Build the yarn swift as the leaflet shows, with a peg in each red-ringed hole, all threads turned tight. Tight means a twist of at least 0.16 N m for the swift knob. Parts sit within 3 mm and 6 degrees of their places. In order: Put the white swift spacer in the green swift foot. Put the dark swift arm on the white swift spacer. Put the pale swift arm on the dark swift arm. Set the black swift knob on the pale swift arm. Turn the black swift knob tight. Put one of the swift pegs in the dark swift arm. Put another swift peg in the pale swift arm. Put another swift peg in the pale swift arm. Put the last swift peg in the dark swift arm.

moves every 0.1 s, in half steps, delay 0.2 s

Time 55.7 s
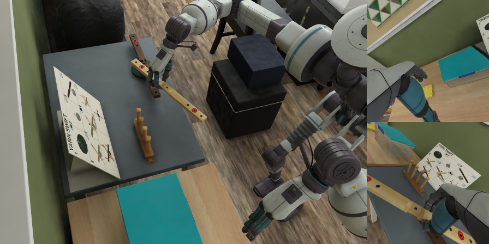C551 R492768528499600500432500427026t521534653i534580655m510580654e581733632 L571713345501600501582499557119t522514652i530370654m506370654e673735332

R462498554502462499500
R462496552502462499500
R461494550500462500500
R462496552499464498500
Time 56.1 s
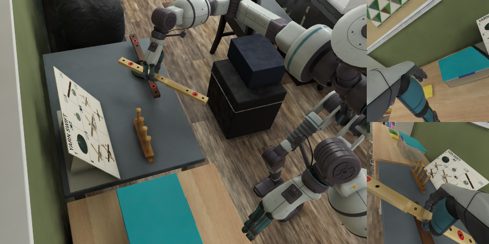C551 R484768539499600500455500411026t521534653i534580655m510580654e580733632 L571713345501600500582499557119t522514652i530370654m506370654e673735332

R462498554502464499500
R462496554502462499500
R462496552502462499500
R462496552501462497500
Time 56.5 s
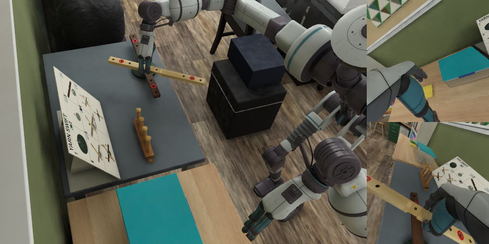C551 R476768549499600499480499402026t521534653i534580655m510580654e576726629 L571713345501600500582499557119t522514652i530370654m506370654e673735332

R463496551503462497500
R462496554502462499500
R465500549502464499500
R469504543502470499500
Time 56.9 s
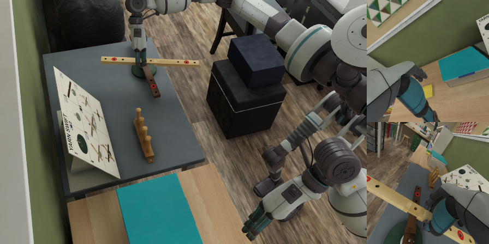C551 R468767560500600499508499400026t521534653i534580655m510580654e568712623 L571713345501600500582499557119t522514652i530370654m506370654e673735332

R475508535504474499500
R479514527504480499500
R484518517502486499500
R493520511502492499500
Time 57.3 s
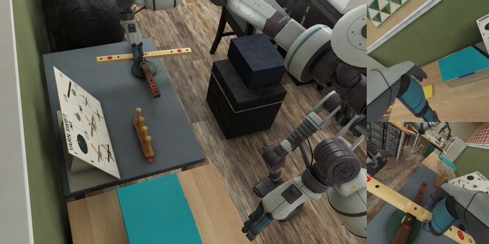C551 R462768568499600499529499404026t521534653i534580655m510580654e559703613 L571713345501600500582499557119t522514652i530370654m506370654e673735332

R498516507
R501510502
R500504500502500499500
Rt504532489m498484494
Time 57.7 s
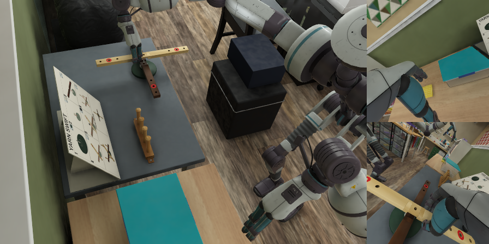C551 R460772570500600499533500406026t521534653i534580655m510580654e555702608 L571713345501600500582499557119t522514652i530370654m506370654e673735332

hold
hold
hold
R501504497
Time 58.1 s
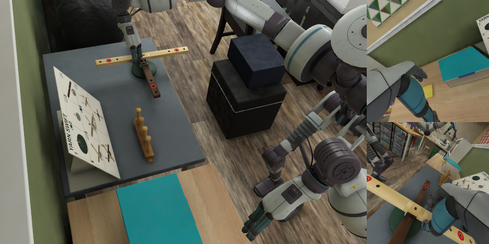C551 R460772570500600500534500406026t521534653i534580655m508580655e555702608 L571713345501600500582499557119t522514652i530370654m506370654e673735332

R501506496501500497500
R500508494
R500508494501502496500
R501510496
R499510496
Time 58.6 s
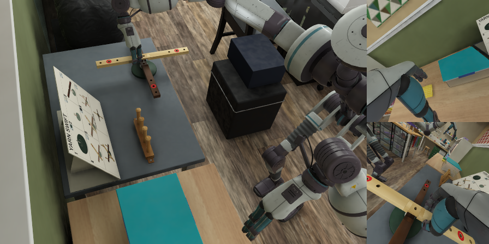C551 R460773569501600501534500406026t521534653i534580655m508580655e554702607 L571713345501600500582499557119t522514652i530370654m506370654e673735332

R499510498
R500510500
R500510500
R500510500
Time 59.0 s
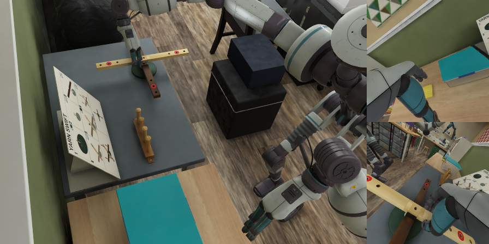C551 R460776569502600501533500405026t521534653i534580655m508580655e553702606 L571713345501600500582499557119t522514652i530370654m506370654e673735332

R500508500
R502510499
R502510499
R500510500
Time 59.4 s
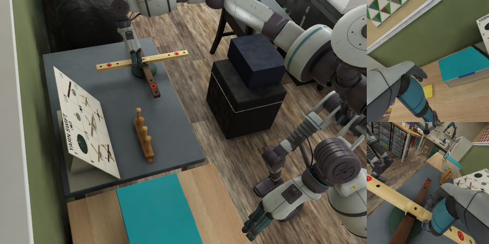C551 R460778569502600501533500405026t521534653i534580655m508580655e553703606 L571713345501600500582499557119t522514652i530370654m506370654e673735332

R500510500
R500510500
R500510500
R500510500
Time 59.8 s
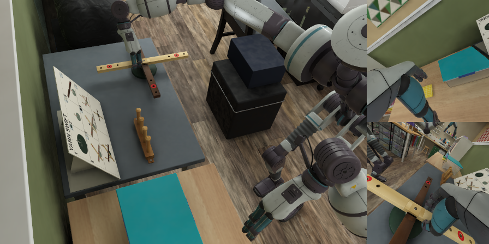C551 R460780569502600501533500405026t521534653i534580655m508580655e553704606 L571713345501600500582499557119t522514652i530370654m506370654e673735332

R500512500
R500514500
hold
hold
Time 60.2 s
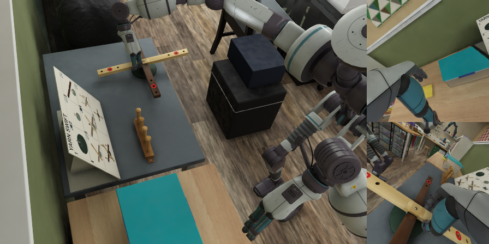C551 R461782569502600501533500406026t521534653i534580655m508581655e552704605 L572713345501600500582499557119t522514652i530370654m506370654e673735332

R500500500
hold
hold
hold
hold
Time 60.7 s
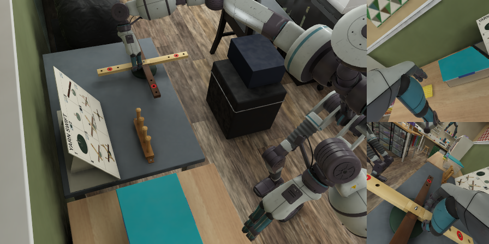C551 R460783569502600501533500406026t521534653i534580655m508580655e552705605 L571713345501600500582499557119t522514652i530370654m506370654e673735332

hold
Rt502522494i498488497m500490496
Rt500505499i500497499m500497499
R499502498t500499500i500501500m500501500
hold
Ri500501500m500501500
R500500500t500500499i500501500m500501500
Rt500497500i500504500m500504500
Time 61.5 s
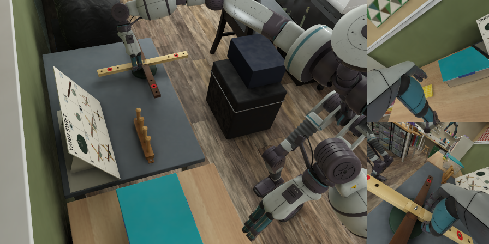C551 R461783568502600501533500405030t521532654i534582655m509582655e552705605 L572713345501600500582499557119t522514652i530370654m506370654e673735332

Rt500494500i500507500m500508500
Rt500492500i500508500m500508500
Rt500495500
hold
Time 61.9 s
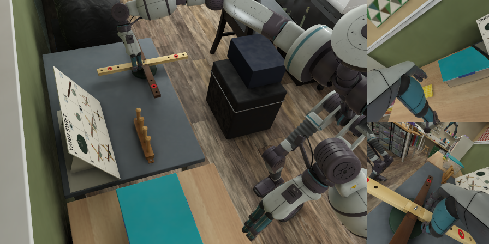C551 R461783568502600501533500405037t521529653i534586655m509586655e552705605 L571713345501600500582499557119t522514652i530370654m506370654e673735332

Rt501500500m500500499
hold
R500494500
R500488500
R500480500
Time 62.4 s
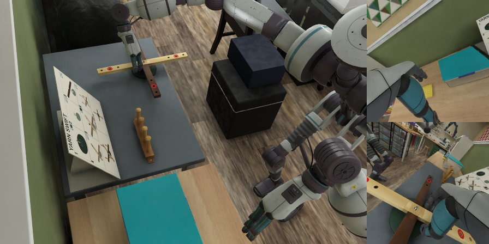C551 R461783568502600501533500405047t521524653i534591655m509591654e552705605 L571713345501600500582499557119t522514652i530370654m506370654e673735332

R500474500
R500462500
R497452497502502499500
R488442489500510500500
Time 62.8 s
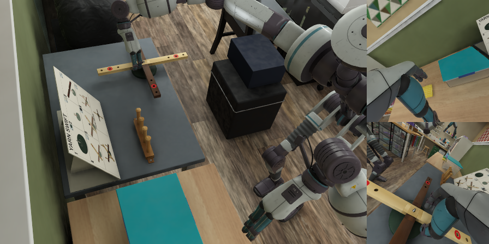C551 R460779568502600501533500405047t522524653i534591655m509591654e553704606 L571713345501600500582499557119t522514652i530370654m506370654e673735332

R477442480500518500500
R464460471500528500500
R455484464501534502500
R452504460501538502500
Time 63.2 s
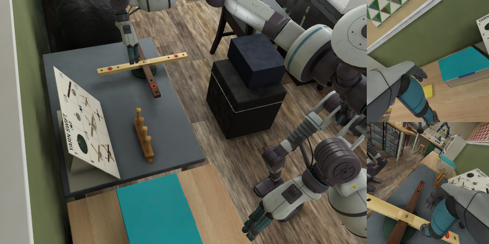C551 R457767566502600501524500403047t522524653i534591655m509591654e553700605 L572713345501600500582499557119t522514652i530370654m506370654e673735332

R452510460501538502500
R453512462501538502500
R453512462501538504500
R453512462499538504500e493504492
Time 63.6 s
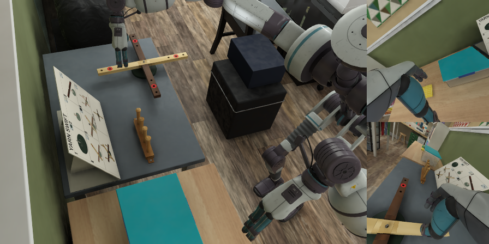C551 R448767558503600501498501400047t522524653i534591655m509591654e551698601 L571713345501600500582499557119t522514652i530370654m506370654e673735332

R452510460499538504500e495504491
R453514462499538504500e490504488
R452512460501538504500e490496482
R455512462501538504500e489488478
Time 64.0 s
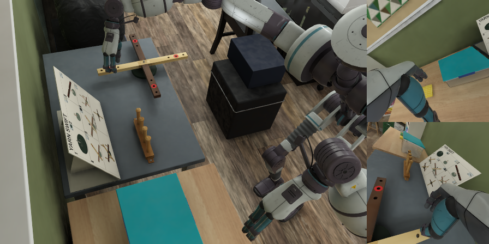C551 R438769550502600501471501404047t522524653i534591655m509591654e548698597 L571713345501600500582499557119t522514652i530370654m506370654e673735332

R455510462499538504500
R453510462499538504500
R453512462501538504500e484494469
R452512460501538504500e483494465
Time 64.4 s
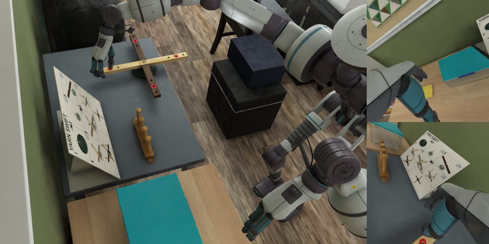C551 R428771542502600500447501415047t522524653i534591655m509591654e545696592 L571713345501600500582499557119t522514652i530370654m506370654e673735332

R452512460501540504500e484490461
R452510460499538504500
R453512462501538504500
R453514462501538504500
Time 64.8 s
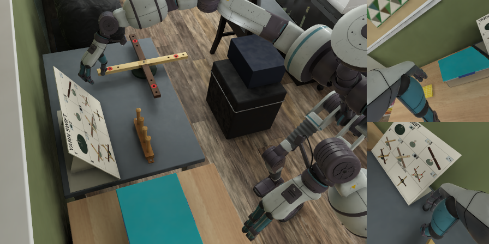C551 R419774534502600500426501433047t522524653i534591655m509591654e541695584 L571713345501600500582499557119t522514652i530370654m506370654e673735332

R453516462501536504500
R459522469501532504500
R467528475501528502500
R476532482501520502500
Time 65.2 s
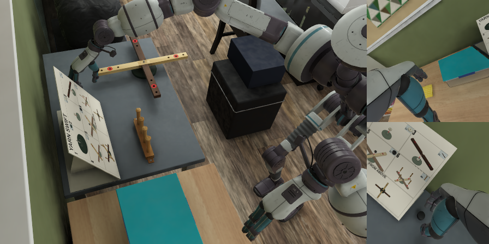C551 R409776526501600500411501454047t522524653i534591655m509591654e536693571 L571713345501600500582499557119t522514652i530370654m506370654e673735332

R486534488503512501500
R494528494503506501500
R497518499e500510500
R499508503e500510506
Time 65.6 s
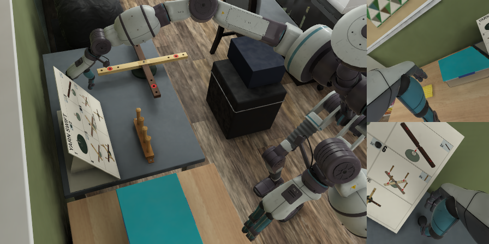C551 R405783522501600500406501466047t522524653i534591655m509591654e533695561 L571713345501600500582499557119t522514652i530370654m506370654e673735332

hold
hold
hold
R500502500
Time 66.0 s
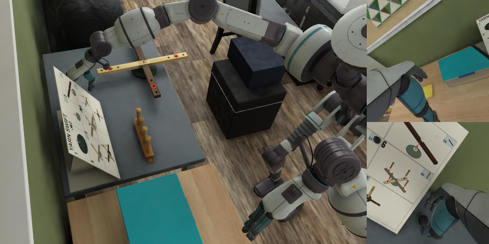C551 R405784522501600501406501467047t522524653i534591655m509591654e533697561 L571713345501600500582499557119t522514652i530370654m506370654e673735332

hold
hold
R501508502499500503500
R504520505
R504532505
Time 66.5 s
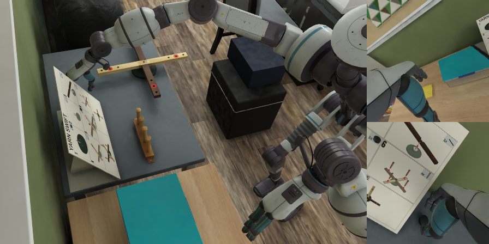C551 R405785522501600501406501467047t522524653i534591655m509591654e533697561 L571713345501600500582499557119t522514652i530370654m506370654e673735332

R503536501
R500528500
R500516500
R500506500
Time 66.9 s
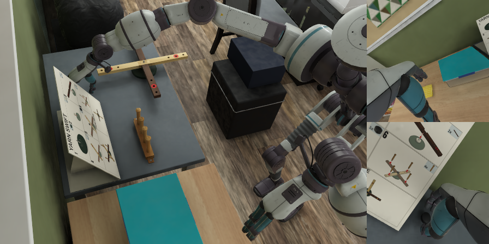C551 R405790523500600500406500467047t522524653i534591655m509591654e533699562 L571713345501600500582499557119t522514652i530370654m506370654e673735332

hold
R500500500
hold
Rt500502500i500498500m500499500
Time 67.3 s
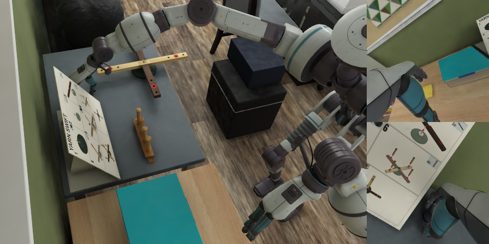C551 R405792523499600500406500467047t522524653i534591655m509591654e532700562 L571713345501600500582499557119t522514652i530370654m506370654e673735332

Rt500505500i500494500m500495500
Rt500508500i500491500m500492500
Rt500510500i500489500m500490500
Rt500511500m500490500
Rt500509500i500494500m500496500
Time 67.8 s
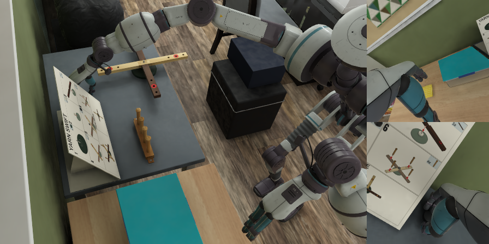C551 R405792523499600500406500467034t522530653i534584655m509585654e532700562 L571713345501600500582499557119t522514652i530370654m506370654e673735332

Rt500502499i499498499m500499499
Rt501510496i499494497m500495497
Rt502519494i498490497m500491496
Rt501515496i499493498m500493498
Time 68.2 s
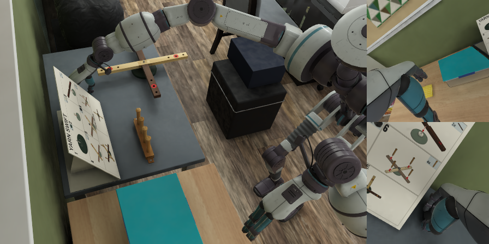C551 R405792523499600500406500467025t522534654i534579655m509581654e532700562 L571713345501600500582499557119t522514652i530370654m506370654e673735332

R500498500i499493498
R500492500
R500484500
R500474500
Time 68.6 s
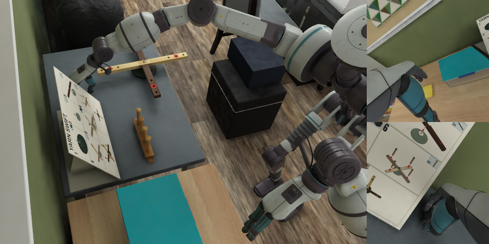C551 R405792523499600500406500467023t522536653i534578654m509580654e532700562 L571713345501600500582499557119t522514652i530370654m506370654e673735332

R503468501
R506456505500496500500
R514448512500492500500
R533452525499482498500
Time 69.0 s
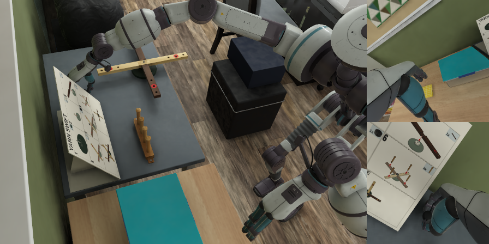C551 R405787523499600500406500466023t522536653i534577654m509580654e533698563 L571713345501600501582499557119t522514652i530370654m506370654e673735332

R551462537499472498500
R563476548499464498500t501516496i499493498m500492497
R568484552497462499500t501518495i499492498m499491497e541508600
R571490553499460498500t502520494i498490497m499490496
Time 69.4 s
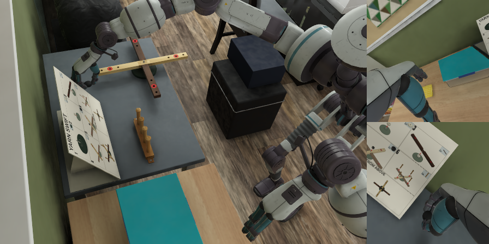C551 R413777529499600501412499453023t522536653i534577654m509580654e538693574 L571713345501600501582499557119t522514652i530370654m506370654e673735332

R570488552499460498500t502521494m499489496
R570488550499460496500
R570488552499460496500m500490496
R570488552499460496500
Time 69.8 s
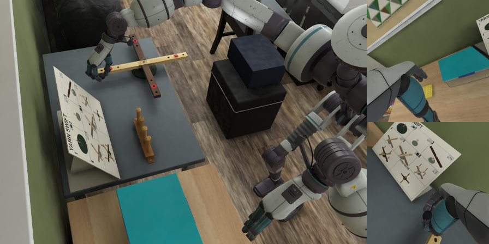C551 R427775539498600500428499430022t522536653i534577654m508580654e547695594 L571713345501600501582499557119t522514652i530370654m506370654e673735332

R569490554499460496500
R568490552499460496500
R568488552501460496500
R570488552501460496500
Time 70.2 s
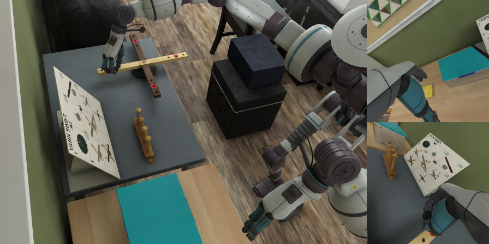C551 R441772550498600500451499413022t522536653i534577654m508580654e555702609 L571713345501600501582499557119t522514652i530370654m506370654e673735332

R571488553501460496500
R571488553499462496500
R568488550501462497500
R562494546501464497500
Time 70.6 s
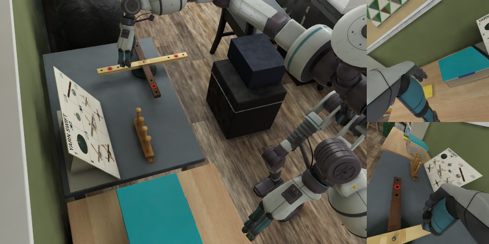C551 R456770560498600500477499403022t522536653i534577654m508580654e563709618 L571713345501600501582499557119t522514652i530370654m506370654e673735332

R554498540501468496500
R542506533501476496500
R530512524501482496500
R519520515501488497500
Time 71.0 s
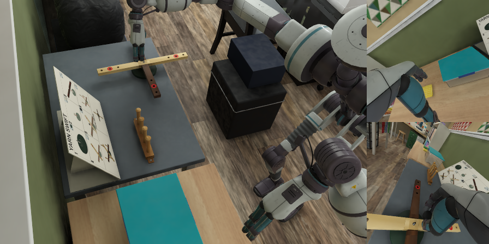C551 R468768569498600499500499400022t522536653i534577654m508580654e570716625 L571713345501600501582499557119t522514652i530370654m506370654e673735332

R511520507
R505516503t500514496i499493498m500493497
hold
R500504500
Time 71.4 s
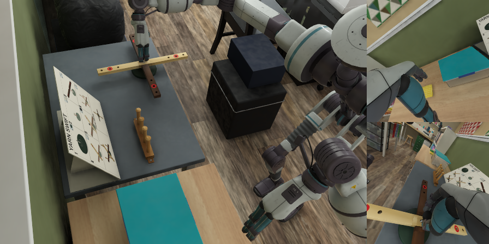C551 R471772572499600500507500400022t522536653i534577654m508580654e572719627 L571713345501600501582499557119t522514652i530370654m506370654e673735332

Rt501514496
hold
hold
R501502502
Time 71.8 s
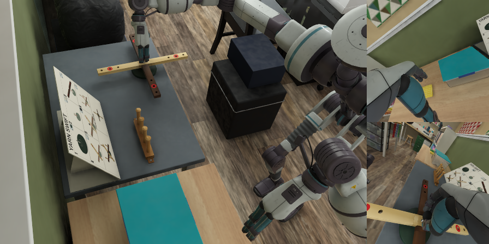C551 R471773572499600500507500400023t521536653i534577654m508580654e572720627 L571713345501600500582499557119t522514652i530370654m506370654e673735332

R500504506499500498500
R500506508
R501508504
R501510502
R500510500
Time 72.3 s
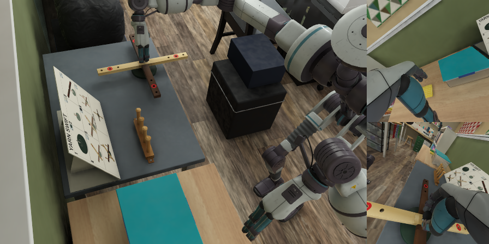C551 R471774573500600499507499400023t521536653i534577654m508580654e572719626 L571713345501600500582499557119t522514652i530370654m506370654e673735332

R500510500
R500512500
R500512500
R500510500
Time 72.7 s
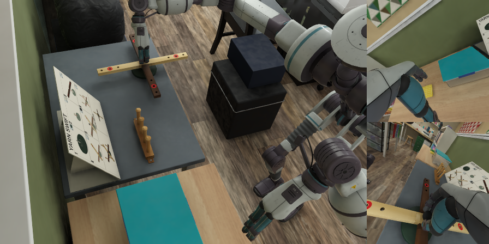C551 R471776573500600500507500400023t521536653i534577654m508580654e572720626 L571713345501600500582499557119t522514652i530370654m506370654e673735332

R500508500
Rt501517495m500492497
R500500500t502519495i499492498m500491497
Rt502521494i499491498
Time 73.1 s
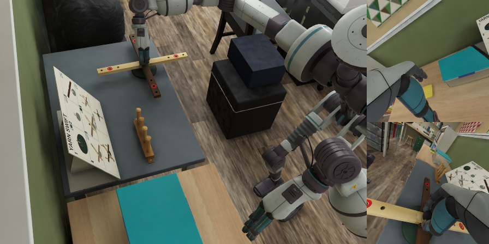C551 R472777573500600499507499400023t521535653i534577654m508579653e572720627 L572713345501600500582499557119t522514652i530370654m506370654e673735332

hold
Ri498491497
Rt502520494
hold
R500502500500504500500t502518495i498492498
R499500498500524500500m500492497
